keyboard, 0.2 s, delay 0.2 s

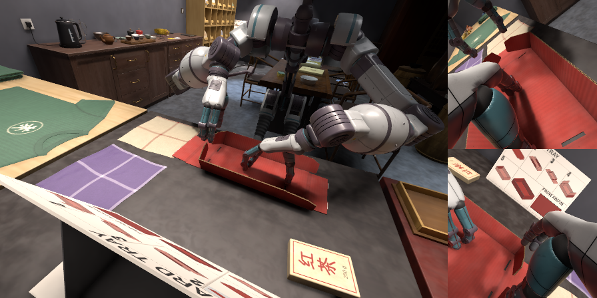R -1 336 610, -1 100 -3, -28 -3 -96, 89, tips 22 4 154, 30 114 155, 6 113 155. L 188 431 518, -3 100 -1, 90 2 -44, 119, tips 22 12 151, 30 -128 154, 6 -130 154. Base. Camera 1271, 5 56 83, 100 -10 0

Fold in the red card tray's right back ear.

R> d18 w9 e1 x30 thumb 0 5 0 index 0 -6 0 middle 0 -7 0 L> x13
